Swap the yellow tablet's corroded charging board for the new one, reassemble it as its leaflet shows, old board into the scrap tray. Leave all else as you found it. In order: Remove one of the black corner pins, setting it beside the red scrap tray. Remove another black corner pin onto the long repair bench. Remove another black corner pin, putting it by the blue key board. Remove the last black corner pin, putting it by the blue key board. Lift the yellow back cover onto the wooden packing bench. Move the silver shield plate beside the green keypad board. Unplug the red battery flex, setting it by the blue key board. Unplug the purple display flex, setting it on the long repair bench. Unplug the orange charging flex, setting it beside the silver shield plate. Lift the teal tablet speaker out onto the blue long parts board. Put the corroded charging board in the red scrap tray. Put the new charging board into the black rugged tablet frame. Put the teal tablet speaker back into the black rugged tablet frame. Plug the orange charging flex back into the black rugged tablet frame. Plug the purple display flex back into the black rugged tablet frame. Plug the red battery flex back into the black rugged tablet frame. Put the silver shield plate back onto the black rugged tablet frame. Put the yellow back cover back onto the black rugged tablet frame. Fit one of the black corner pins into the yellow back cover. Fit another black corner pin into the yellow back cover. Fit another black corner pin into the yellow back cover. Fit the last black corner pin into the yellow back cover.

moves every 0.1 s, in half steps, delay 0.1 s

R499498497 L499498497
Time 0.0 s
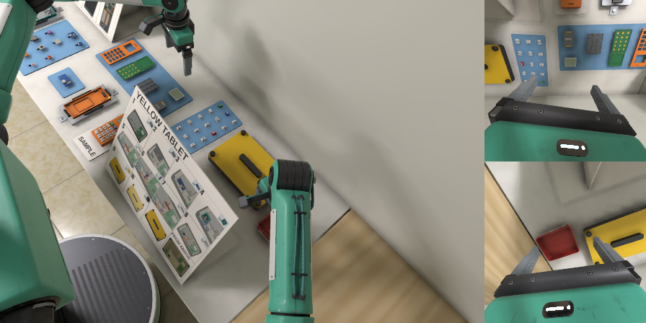C560 R543707327501600500450500587110e533665235 L477690438500600500450500587110e385649448

E510501
E534502
E568503
E599505
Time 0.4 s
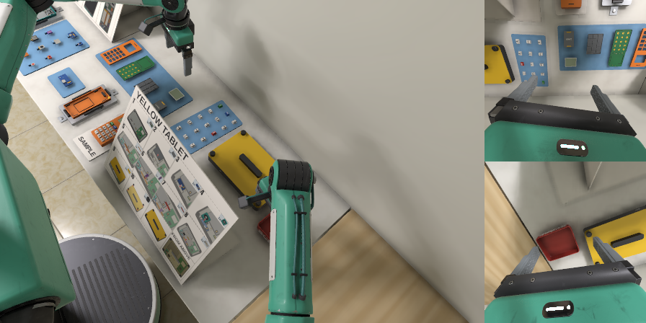C560 R543707327500600500450500587110e533665234 L477690438500600500450500587110e385649448

E618506
E620506
E604505
E572504
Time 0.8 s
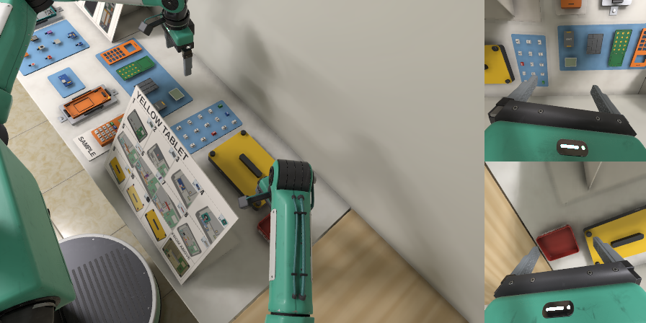C560 R543707327500600500450500587110e533665234 L477690438500600500450500587110e385649448

hold
hold
hold
hold
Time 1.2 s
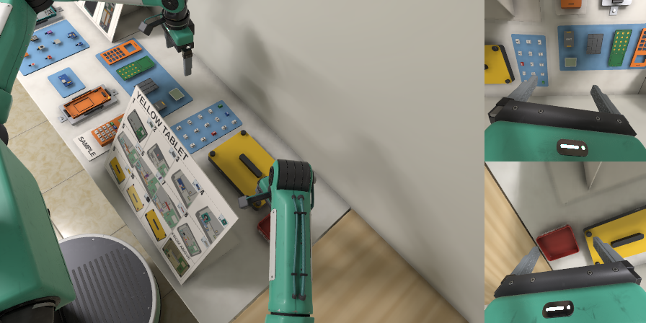C560 R543707327500600500450500587110e533665234 L477690438500600500450500587110e385649448

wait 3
R499494498 L499494498
R499484498e500486504 L499482498e504486500
R499468498e500470504 L499468498e504470500
R497456499e500460504 L496456497e504460500
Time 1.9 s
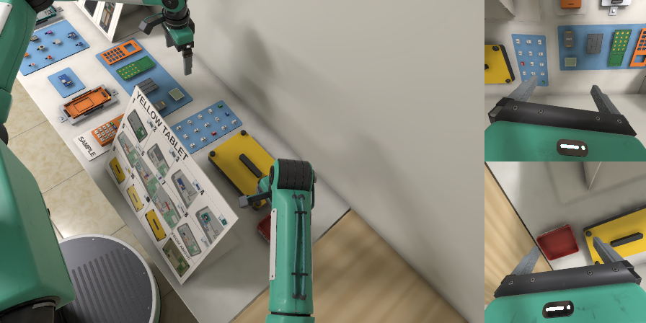C560 R543703327500600500450500587110e533661235 L477686438500600500450500587110e385645448

R496448497e500458504 L496446497e506456499
R499446498e500456504 L499446498e506454499
R499452498e500458504 L499452498e506456499
R499458498e500460504 L499458498e506458499
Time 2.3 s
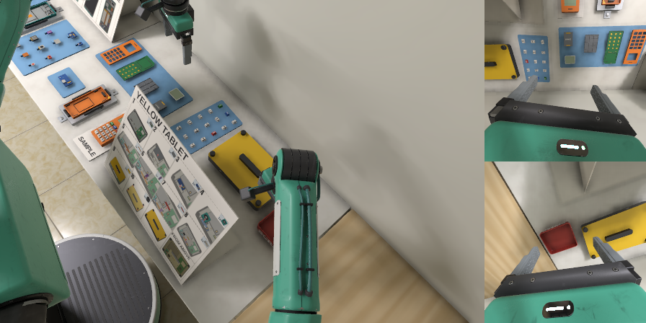C560 R543693327501600501450500587110e533651235 L477677438500600500450500587110e385635448

R499460498e499462503 L499460498e506460499
R499460498e501464502 L499460498e506464499
R498462496e501464502 L498460496e506464499
R498462496e501466502 L498462496e504464500
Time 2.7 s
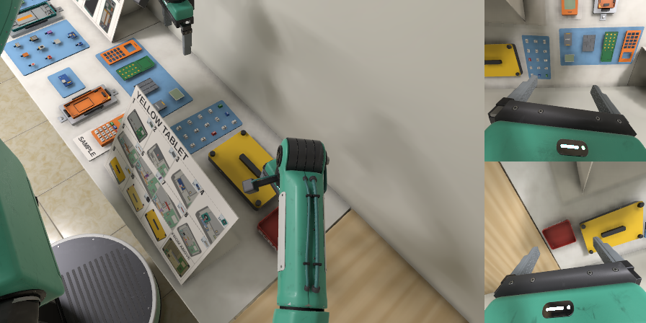C560 R543685327500600500450500587110e533643235 L477668438500600500450500587110e385627448

R499462498e500466504 L499462498e504464500
R499464498e500466504 L499464498e504466500
R497474499e501470502 L499472498e505468502
Re501482502 Le505482502
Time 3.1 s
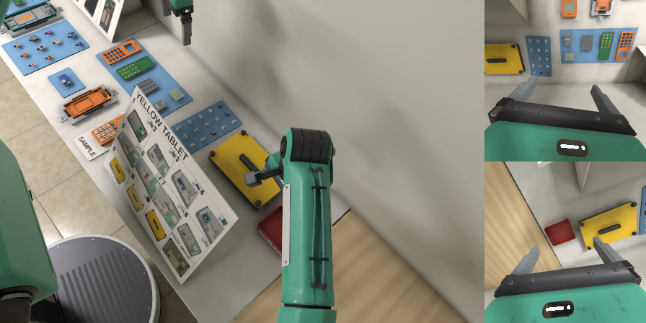C560 R543677327501600500450500587110e533635235 L477661438500600500450500587110e385619448

R499498498
hold
hold
hold
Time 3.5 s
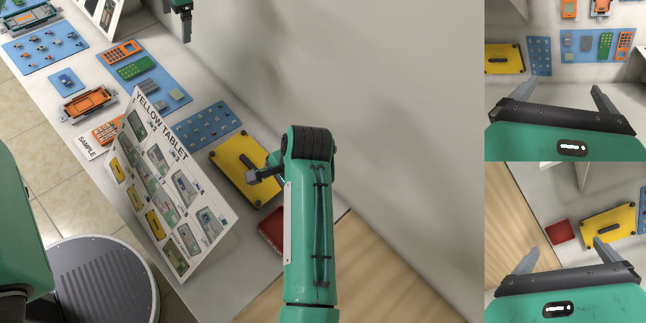C560 R543677327500600500450500587110e533635235 L477660438500600500450500587110e385619448

hold
B507499506
B518498517
B530497529
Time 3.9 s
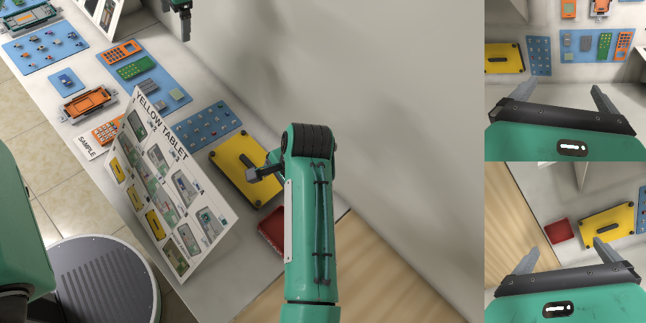C560 R546676334501600501447500585110e538635239 L476659442501600500447500585110e385619450

B539496536
B545496540
B545496542
B541496539
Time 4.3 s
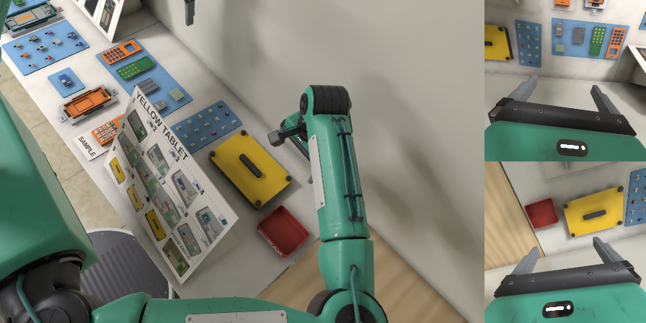C560 R557677358500600500439500579110e559635265 L475661459500600500439500579110e383619456

L492494495 B533497531
B522498521
B509499509
hold
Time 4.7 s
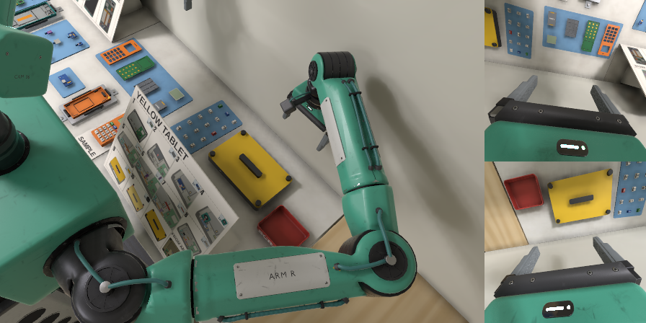C560 R560677373500600500434500575110e569634280 L473661469500600500434500575110e380619459

hold
hold
hold
R502502501
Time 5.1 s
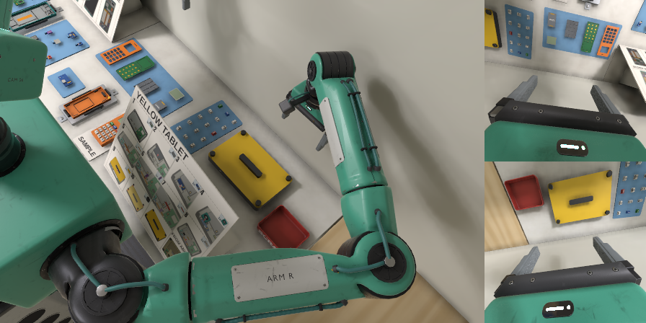C560 R560677372500600501434500575110e569635280 L472660468500600500434500575110e381619459

hold
hold
E498500
R499500498 L499498498 E482500
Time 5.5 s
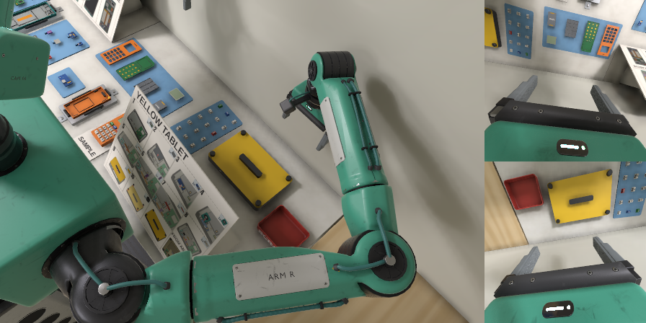C560 R560677372500600501434500575110e569635280 L472660468500600500434500575110e381619459

E453501
E419502
E392503
E380503
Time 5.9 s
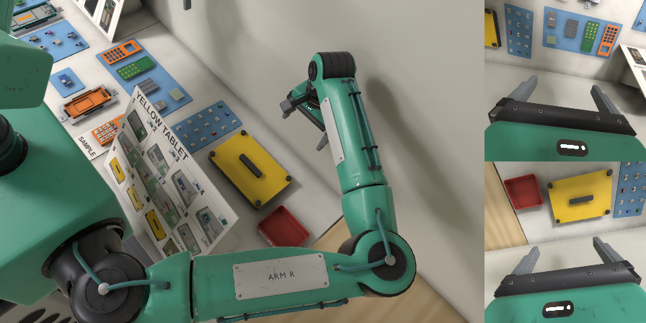C560 R560677372500600500434500575110e569635280 L472660468500600500434500575110e381619459

E385503
E408502
E443501
hold
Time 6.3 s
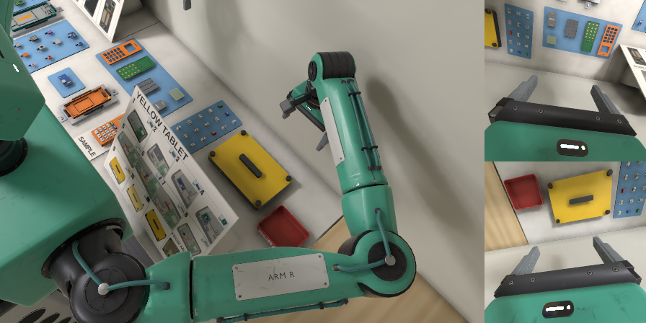C560 R560677372500600501434500575110e569635280 L472660468500600500434500575110e381619459

hold
hold
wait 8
L498496496
hold
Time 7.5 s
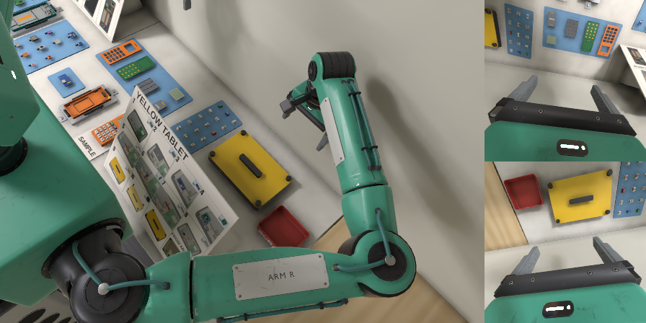C560 R560677372500600501434500575110e569635280 L472660468500600500434500575110e381619459

hold
hold
R493510489500500500460 L508508484500500500460
R486526480500500500460 L518518466500500500460
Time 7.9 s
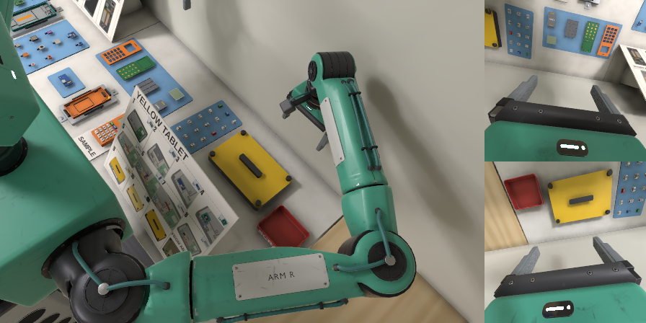C560 R560678372500600500434500575102e569635279 L473661467500600500434500575100e381619459

R479544469500500500460 L530530450500500500460
R473558460500500500460 L540540438500500500460
R468570453500500500470 L544546426500500500460e550506502
R464576448 L548550421500500500461e556506501
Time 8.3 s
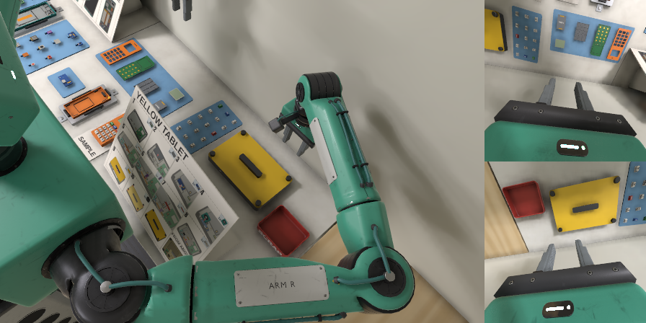C560 R553692363501600500434500575032e570641272 L482671452500600500434500575010e388620460

R462578447 L549552420e561508499
R461576448 L549550420e565510497
R461578448 L549552420e569510495
R464578448 L550552421
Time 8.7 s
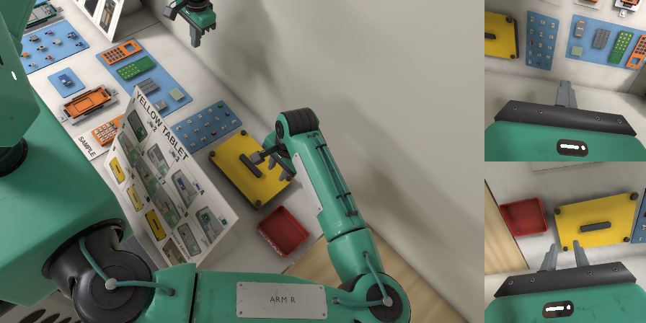C560 R545710352501600501434500575032e570649263 L493682435500600500434500575000e402622459

R466570452 L549552422
R468564457 L549552420
R478550470e496520484 L549552420
R487536483e498510496 L548552421
